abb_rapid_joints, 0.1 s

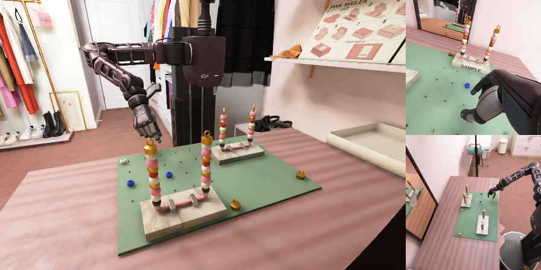R joints 90 98 -111 125 56 -32 68, 401 -325 101, 12 40 -91, 96 -28 0, 20, tips 12 17 105, 13 62 106, 5 37 62, -8 33 55, -18 32 50. Torso joints 659. Base. Camera 992 -435 370, -83 38 -41, 41 91 1
MoveAbsJ [89.7,97.9,-110.7,124.9,56.3,-32.3,67.6], vmax, fine, tool0;
g_MoveTo 19.9;
Set_thumb [12.4,16.8,104.8];
Set_index [12.8,61.9,105.6];
Set_middle [5.4,36.5,62.4];
Set_ring [-8.3,33.4,55.1];
Set_little [-17.5,32.4,49.8];
Set_torso [659.4];
Set_base [0.0,0.0,0.0];

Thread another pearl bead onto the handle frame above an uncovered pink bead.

MoveAbsJ [90.7,103.1,-115.0,120.0,59.2,-27.3,62.0], vmax, fine, tool0;
g_MoveTo 20.1;
Set_thumb [12.4,16.3,104.9];
Set_index [12.7,62.4,105.7];
Set_middle [5.6,36.6,62.3];
Set_ring [-8.3,33.5,54.4];
Set_little [-17.2,32.4,50.0];
Set_torso [660.7];
Set_base [-0.1,0.0,0.0];
